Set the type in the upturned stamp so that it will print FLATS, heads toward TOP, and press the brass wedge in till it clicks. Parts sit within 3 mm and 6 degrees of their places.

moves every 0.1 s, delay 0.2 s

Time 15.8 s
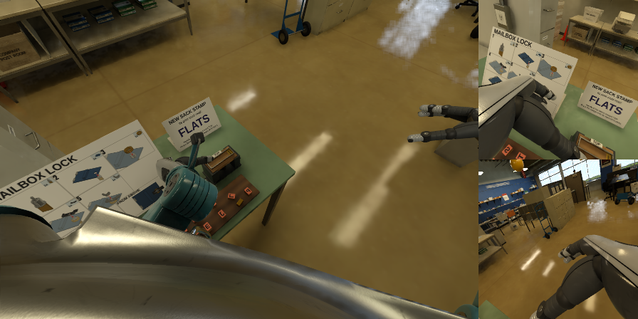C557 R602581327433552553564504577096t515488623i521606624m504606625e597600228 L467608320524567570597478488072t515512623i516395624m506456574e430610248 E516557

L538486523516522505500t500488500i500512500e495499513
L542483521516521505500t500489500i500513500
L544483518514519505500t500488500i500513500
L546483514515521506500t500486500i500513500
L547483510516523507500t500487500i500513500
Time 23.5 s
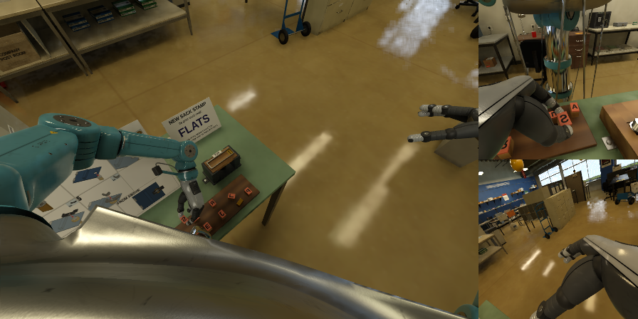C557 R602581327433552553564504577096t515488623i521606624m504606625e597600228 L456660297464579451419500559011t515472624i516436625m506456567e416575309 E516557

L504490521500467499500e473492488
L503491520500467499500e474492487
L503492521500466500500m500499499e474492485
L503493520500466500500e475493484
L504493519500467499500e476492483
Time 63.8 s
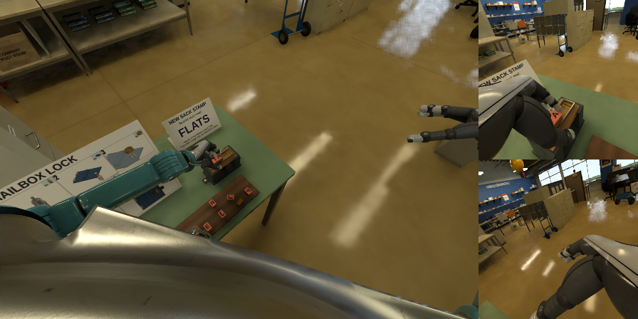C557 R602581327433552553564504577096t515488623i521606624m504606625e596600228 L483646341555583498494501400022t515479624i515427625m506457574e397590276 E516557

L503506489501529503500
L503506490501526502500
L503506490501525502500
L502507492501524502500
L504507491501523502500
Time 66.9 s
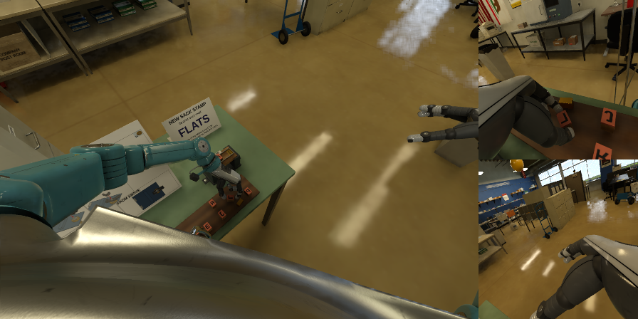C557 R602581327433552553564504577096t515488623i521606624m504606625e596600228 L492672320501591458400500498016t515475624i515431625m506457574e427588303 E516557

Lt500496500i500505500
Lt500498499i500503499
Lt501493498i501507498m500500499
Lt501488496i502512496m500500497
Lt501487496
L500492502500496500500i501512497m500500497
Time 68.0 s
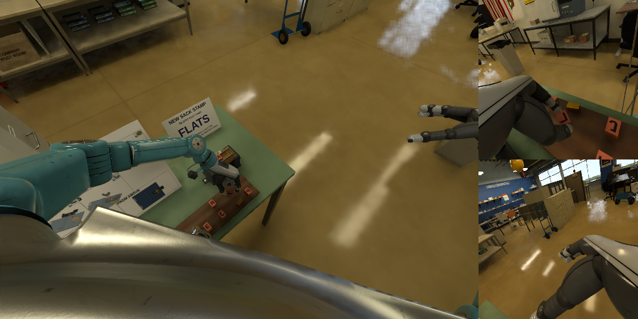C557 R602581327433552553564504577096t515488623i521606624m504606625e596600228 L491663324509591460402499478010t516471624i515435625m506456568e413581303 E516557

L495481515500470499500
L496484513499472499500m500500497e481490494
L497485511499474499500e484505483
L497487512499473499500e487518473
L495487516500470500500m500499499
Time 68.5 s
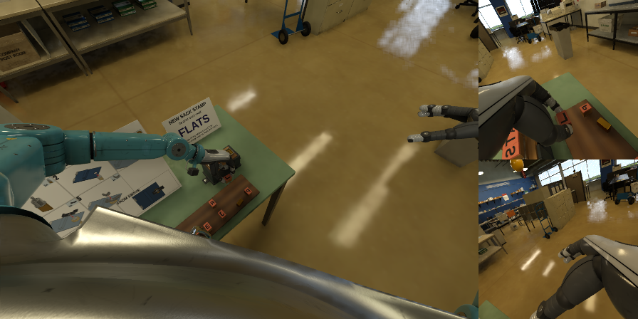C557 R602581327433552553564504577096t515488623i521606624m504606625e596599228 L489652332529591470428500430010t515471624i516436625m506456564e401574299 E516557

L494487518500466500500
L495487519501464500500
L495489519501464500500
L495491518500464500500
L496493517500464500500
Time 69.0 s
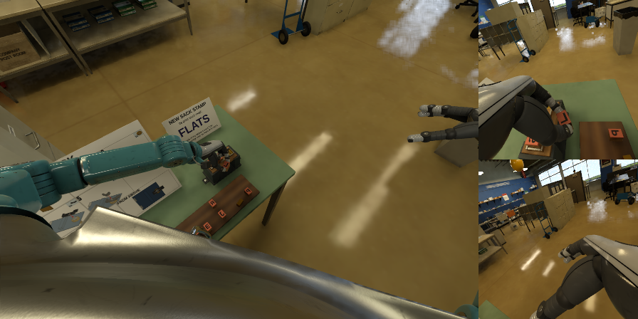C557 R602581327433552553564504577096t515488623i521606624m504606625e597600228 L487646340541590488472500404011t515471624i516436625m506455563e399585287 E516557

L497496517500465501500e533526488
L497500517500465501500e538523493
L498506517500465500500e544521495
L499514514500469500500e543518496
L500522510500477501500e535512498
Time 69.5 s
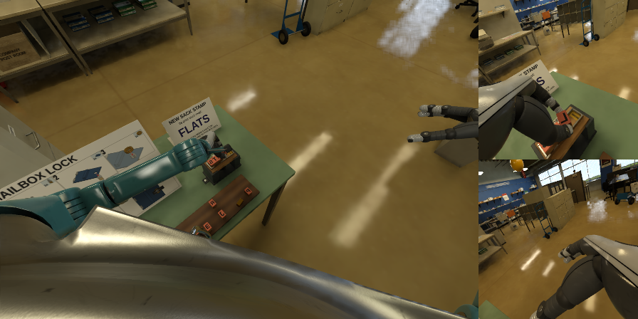C557 R602581327433552553564504577096t515488623i521606624m504606625e596600228 L485642352539590518541500409011t515471624i516436625m506455563e417601278 E516557

L501522505500487501500
L501513502500495501500
hold
hold
hold
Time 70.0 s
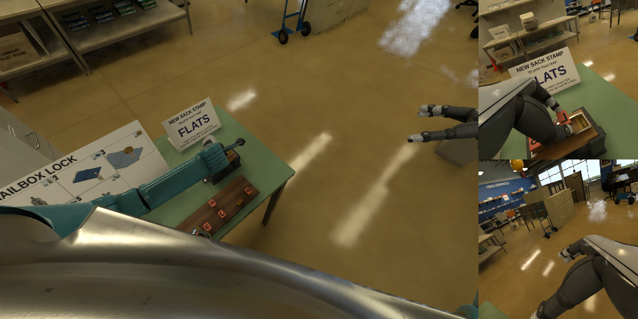C557 R602581327433552553564504577096t515488623i521606624m504606625e596600228 L484650356532590528565500424011t515471624i516436625m506455563e428604277 E516557

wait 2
L500502499500499500500
L500504498500498501500
L500505498
L500505499
L499506500
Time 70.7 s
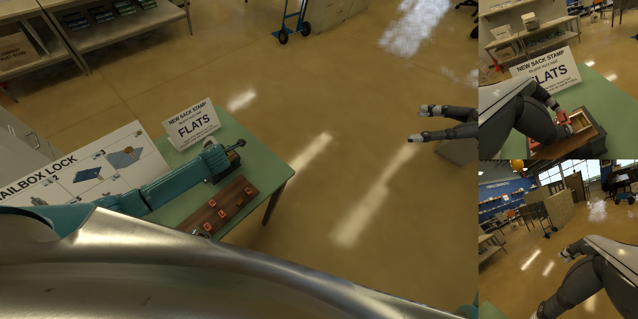C557 R602581327433552553564504577096t515488623i521606624m504606625e597600228 L484651356531591529567501425011t515471624i516436625m506455563e429604277 E516557

L499506500
L500505499
L500504499
L499503499
L498502498
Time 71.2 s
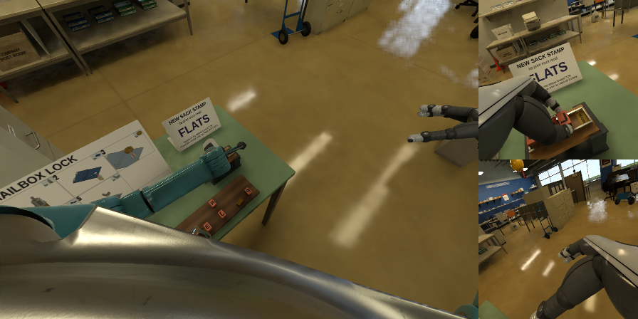C557 R602581327433552553564504577096t515488623i521606624m504606625e596600228 L484654355531591529567501425011t515471624i516436625m506455563e429605276 E516557

L498502498
L499501499
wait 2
Lt501491498i501509498
Lt500497499i500503499
Lt500501500i500499500
Lt500501500i500499500
Lt500502500i500498500
Lt500502500i500498500
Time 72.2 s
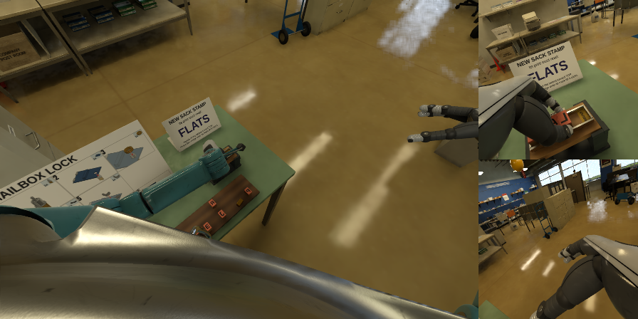C557 R602581327433552553564504577096t515488623i521606624m504606625e596600228 L483655355531591529567501425013t515473624i516434625m506455563e428605276 E516557

Lt500503500i500497500
Lt500502500i500497500
L500497500i500497500
L499485498501501500500i500497500
L498472494501504499500i500499500m500501503
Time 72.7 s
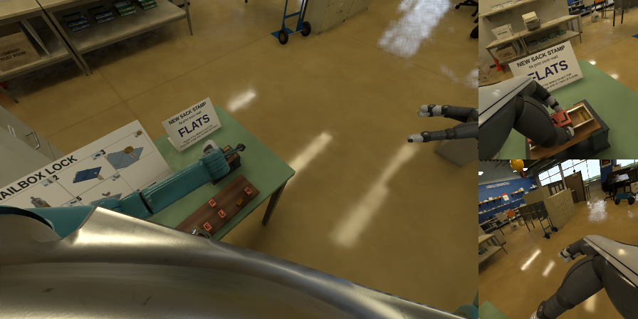C557 R602581327433552553564504577096t515488623i521606624m504606625e596600228 L483655355531591529567501425017t515475624i516431625m506455563e428605276 E516557

L493465484501510498500t500501500m500501507e469493496
L488466474501517498500i499500500m500502507e453487491
L484478463502523497500m500500506e441480484
L483490457502528496500m500500502
L483501454501530496500m500500502
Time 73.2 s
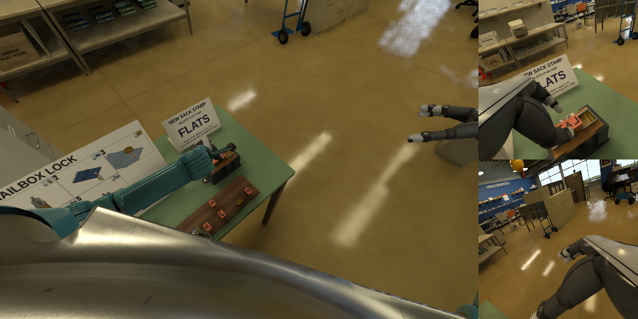C557 R602581327433552553564504577096t515488623i521606624m504606625e596600228 L479639344539589523548502412018t515476624i515430625m506457570e410600271 E516557

L483507454500530495500m500500502
L483513454500529495500
L483517455500529495500m500499502
L483520456499529495500
L483523457498528495500
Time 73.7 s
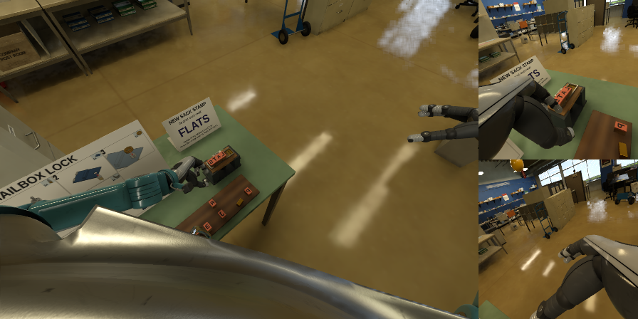C557 R602581327433552553564504577096t515488623i521606624m504606625e597600228 L471643319552585500497502400018t515476624i515429625m506457573e383579263 E516557

L484525459498527496500
L485526460498526496500
L486526463498525496500
L487526466497523497500
L490523474498518498500
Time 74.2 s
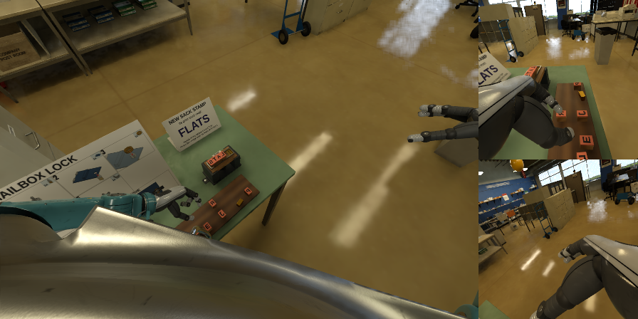C557 R602581327433552553564504577096t515488623i521606624m504606625e597600228 L463656296552581471450501413018t515476624i515429625m506457574e377570266 E516557

L493519482498512499500
L497511490499506500500
L499504497
hold
L500500500
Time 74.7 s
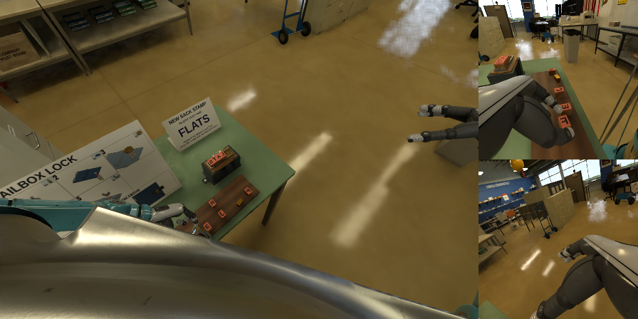C557 R602581327433552553564504577096t515488623i521606624m504606625e597600228 L459664287547579460435501424018t515476624i515429625m506457574e380572270 E516557

L502501501
L508506506499500500500
L512510509
L509512507
L503513502
L500512500
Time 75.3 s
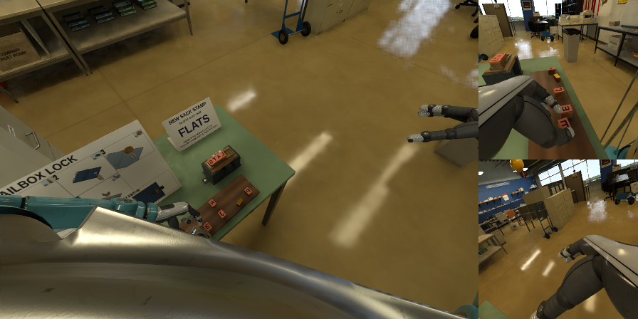C557 R602581327433552553564504577096t515488623i521606624m504606625e596599228 L463667289547579459435500424018t515476624i515429625m506457574e383576273 E516557

L500510500
L500507500
L500504500
L500502500
hold
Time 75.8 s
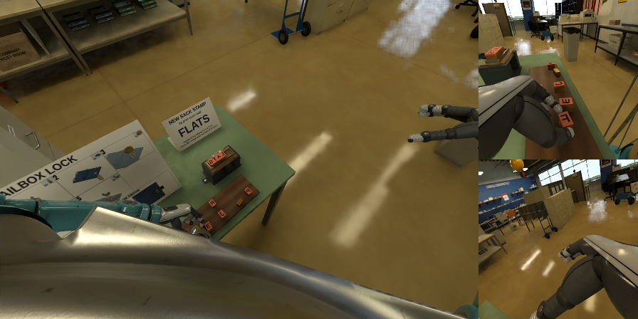C557 R602581327433552553564504577096t515488623i521606624m504606625e596599228 L463672290547579459435500424018t515476624i515429625m506457574e385579272 E516557

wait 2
Lt500496500i500504500
hold
Li500504500
Lt500497500i500504500
Lt500497500i500504500
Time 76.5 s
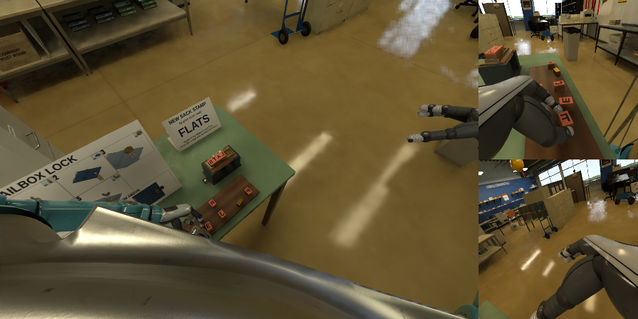C557 R602581327433552553564504577096t515488623i521606624m504606625e597600228 L463672290547579459435500424014t515473624i515432625m506457574e385579272 E516557

Lt500501500i500501500
Lt500496499i501505499
Lt500491498i501510497m500500497
Lt501488497i502512497
Lm500500497
L501492503500498500500t501487497i501512497m500500497
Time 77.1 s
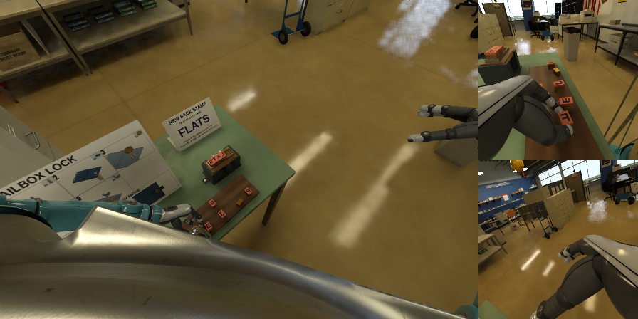C557 R602581327433552553564504577096t515488623i521606624m504606625e597600228 L463672290547579459435500424011t515472624i515435625m506456571e385579272 E516557

L503479509500495500500m500500497
L506469519500489500500m500500497
L509465529500482500500m500500497
L512466535500478500500
L513468538500476500500i502512496m500500497
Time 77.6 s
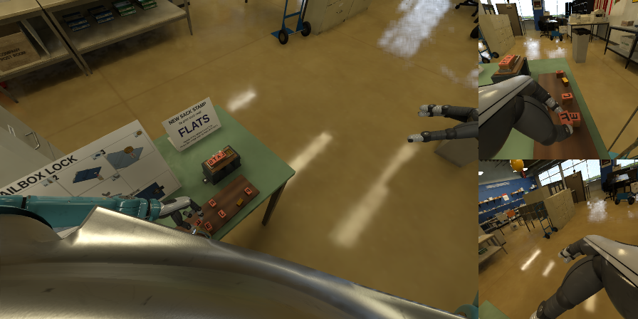C557 R602581327433552553564504577096t515488623i521606624m504606625e597600228 L466661298552579467447500415010t515471624i515435625m506456567e381574271 E516557

L514471540500475500500e502507491
L515473541501474500500e507513495
L516475544501473500500m500499498
L516478544501472500500
L517481544501472500500
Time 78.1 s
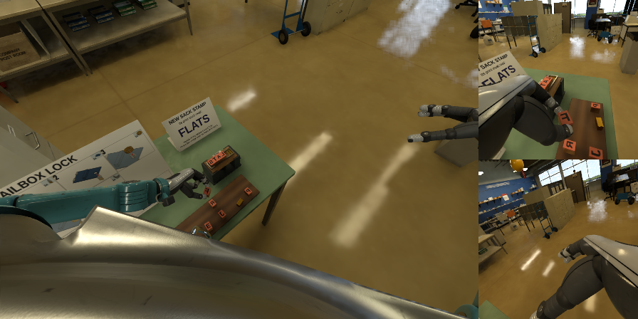C557 R602581327433552553564504577096t515488623i521606624m504606625e597600228 L473645320561579494491499400010t515471624i515435625m506456564e383578268 E516557

L517485545501471500500
L518490547500470500500e550540507
L519496548500470500500e559538512
L519506544501472501500e563532512
L517519538501476501500
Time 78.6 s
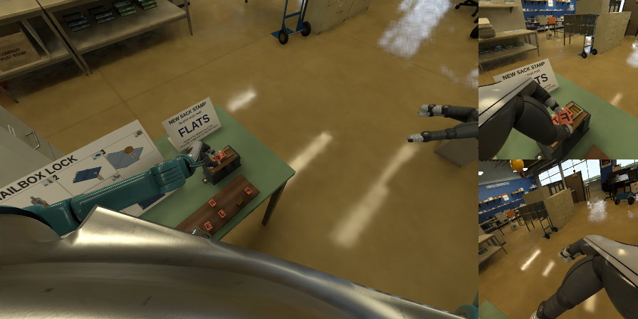C557 R602581327433552553564504577096t515488623i521606624m504606625e597600228 L482639346556579526543499410011t515471624i515435625m506455563e405597270 E516557

L513526527500483501500
L507529514500491501500
L503522505
L501511500
hold
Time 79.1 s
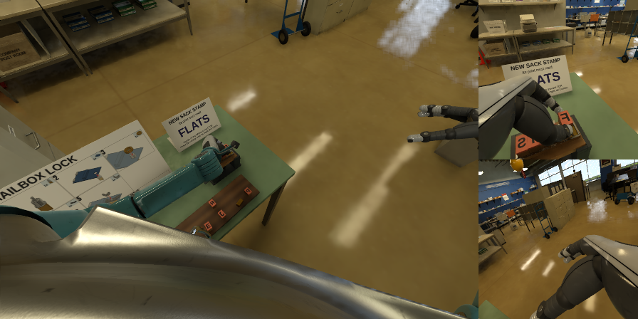C557 R602581327433552553564504577096t515488623i521606624m504606625e596600228 L487650358547579540565500424011t515471624i515435625m506455563e426605273 E516557

hold
hold
L500501500501499500500
L499502499501497499500
L499503498501497499500
L499504499
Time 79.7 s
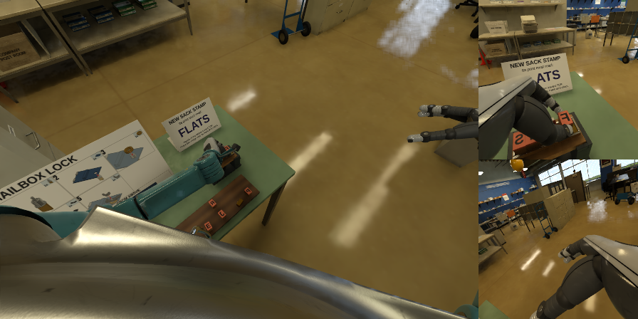C557 R602581327433552553564504577096t515488623i521606624m504606625e596600228 L487651358546578541566500425011t515471624i515435625m506455563e427606272 E516557

L500505500
L500506500
L500505500
L499504500
L499503499
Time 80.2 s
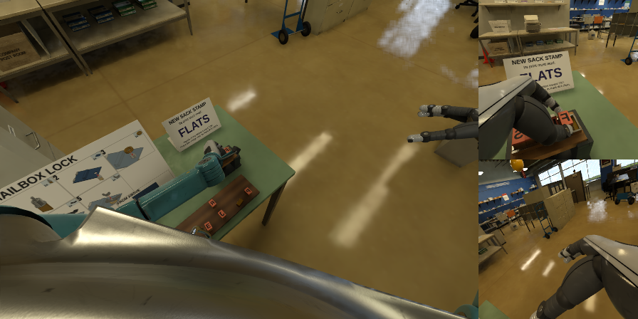C557 R602581327433552553564504577096t515488623i521606624m504606625e596600228 L487654358546578542567500426011t515471624i515435625m506455563e427606271 E516557

L498502498
L498501498
hold
hold
Lt501491498i501508498
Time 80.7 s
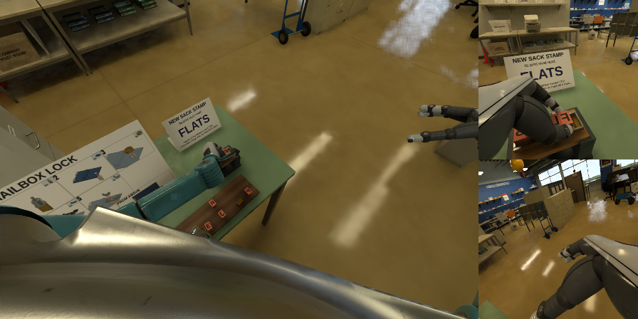C557 R602581327433552553564504577096t515488623i521606624m504606625e596600228 L486655357546578542567500426011t515471624i515435625m506455563e427606270 E516557

Lt500497499i500502499
Lt500501500i500499500
Lt500502500i500499500
Lt500502500i500499500
Lt500502500i500498500
Lt500505500i500495500m500501502
Lm500501506
Lm500501508
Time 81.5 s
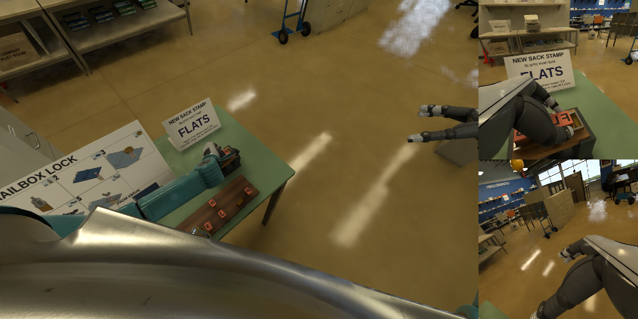C557 R602581327433552553564504577096t515488623i521606624m504606625e596600228 L486655357546578542567500426015t515474624i515432625m506455563e427606270 E516557

Lm500501507
L500497500m500500505
L500485498500502500500e490497503
L501473493500507500500m500500502
L503471482500518500500m500500502
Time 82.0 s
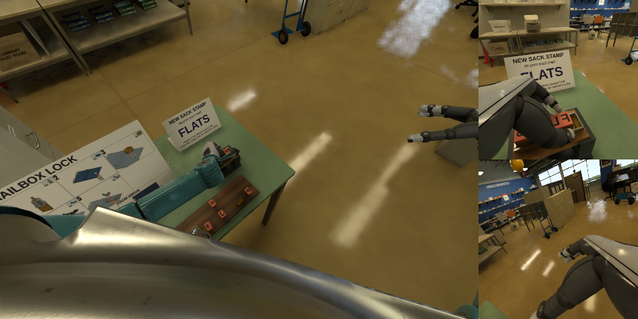C557 R602581327433552553564504577096t515488623i521606624m504606625e596600228 L486654357546578542567500426020t515478624i515428625m506457572e427606270 E516557

L506478471499527500500
L507491465499532500500e453478504
L508503464499534500500e457475508
L508513464499535500500e465474511
L509518464499535500500e474475516
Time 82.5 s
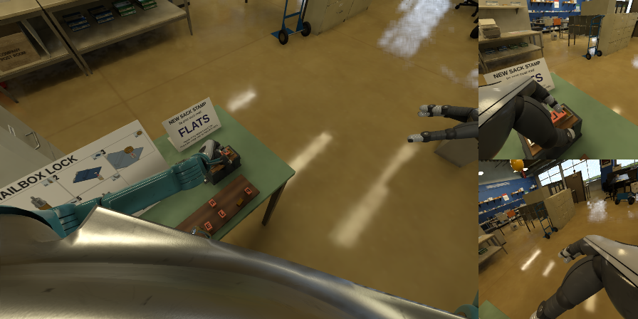C557 R602581327433552553564504577096t515488623i521606624m504606625e597600228 L490644342559579516526500403021t515478624i515428625m507457574e405597272 E516557

L509521464500535499500e482477522
L509524465499535499500
L508527466499533500500
L508528469500530500500
L506527475500524500500
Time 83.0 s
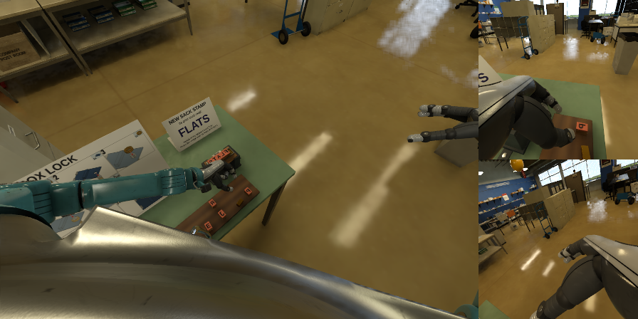C557 R602581327433552553564504577096t515488623i521606624m504606625e597600228 L495655321558579478465500406021t515478624i515428625m507457574e398586284 E516557

L504522484499517500500
L501513492499509500500
hold
hold
L502501501
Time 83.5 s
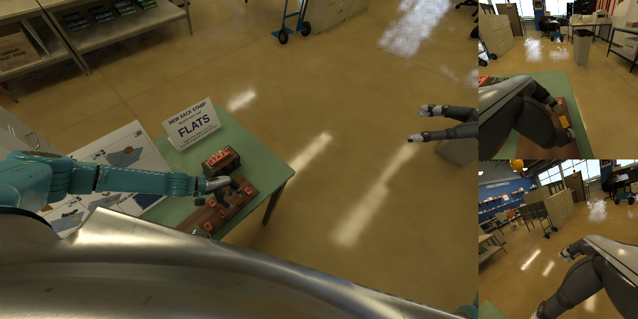C557 R602581327433552553564504577096t515488623i521606624m504606625e596599228 L496664312550578464442500419021t515478624i515428625m507457574e403583294 E516557

L508505505501500501500
L513510509
L510512507
L504513503
L500512501
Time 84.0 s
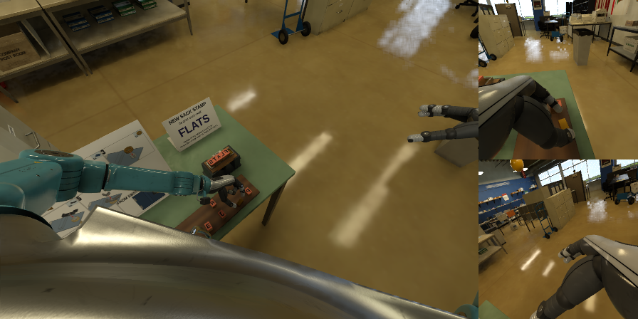C557 R602581327433552553564504577096t515488623i521606624m504606625e596600228 L500667315550579464441500419021t515478624i515428625m507457574e407584295 E516557

L500511499
L500508500
L500504500
L500502500
hold
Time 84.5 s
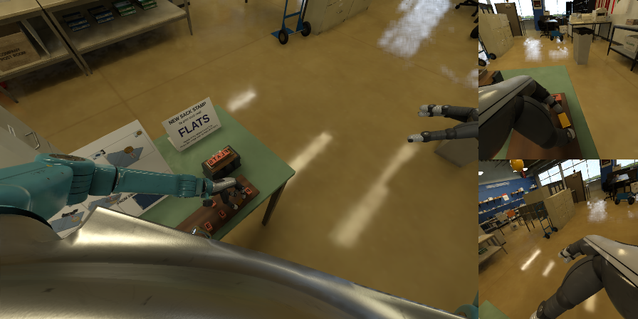C557 R602581327433552553564504577096t515488623i521606624m504606625e596600228 L500672315550579464442500419021t515478624i515428625m507457574e411588295 E516557

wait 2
Lt500495500i500504500
hold
Li500504500
Lt500496500i500504500
Lt500496500i500504500
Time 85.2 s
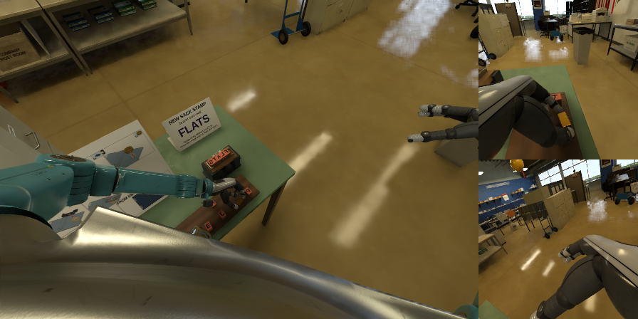C557 R602581327433552553564504577096t515488623i521606624m504606625e597600228 L500673315550579464442500419015t515474624i515431625m507457574e411588295 E516557

Lt500496500i500504500
Lt500499500i500501500
Lt500495499i501505499m500499499
Lt501490497i502510497m500500497
Lt501487496i502513496
L499493503500498500500m500500497
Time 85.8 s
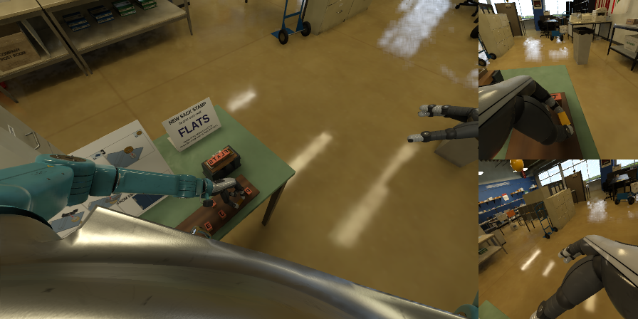C557 R602581327433552553564504577096t515488623i521606624m504606625e597600228 L500673315550579464442500419011t515472624i515434625m507457574e411588295 E516557

L498481507500494500500t501487497i501513497m500500497
L496471514500487500500m500500497
L494466523500479500500m500500497
L492466531500473500500e485512466
L491469535500469500500m500500497e495517466
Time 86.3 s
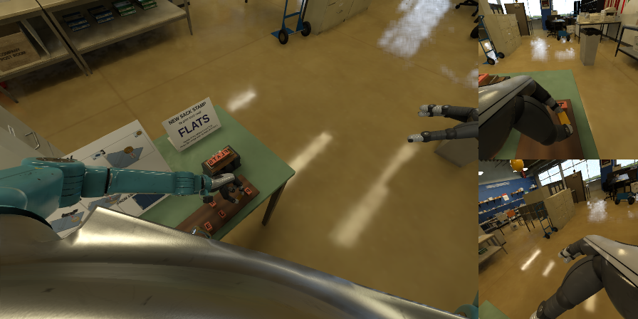C557 R602581327433552553564504577096t515488623i521606624m504606625e596600228 L499666319553579469450500414010t515471624i515435625m507457569e406587292 E516557

L491474537501467499500e506521469
L492478537501466499500m500500497
L492481537501466500500
L493485536500466500500
L494490536500467500500i502513496m500499498e540520492
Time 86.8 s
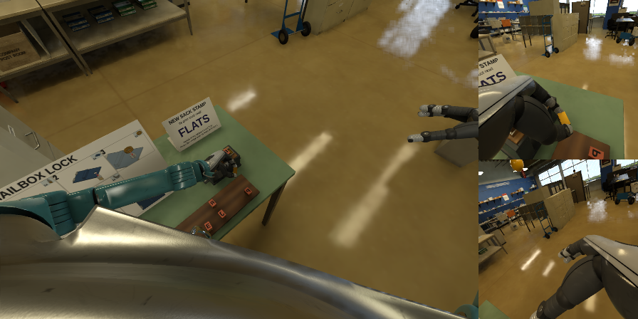C557 R602581327433552553564504577096t515488623i521606624m504606625e597600228 L495650338561579501502500400010t515471624i515435626m507457565e405596276 E516557

L494495536500467500500e546517499
L496503531501472500500e544513502
L499513522501480500500e536508502
L500514512501488500500
L501508505
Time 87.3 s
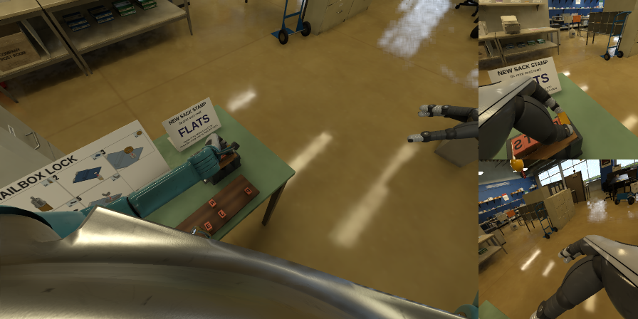C557 R602581327433552553564504577096t515488623i521606624m504606625e596599228 L490647359550579536560500420010t515471624i515435625m507456563e428606272 E516557

hold
hold
hold
hold
hold
L500502499499500501500
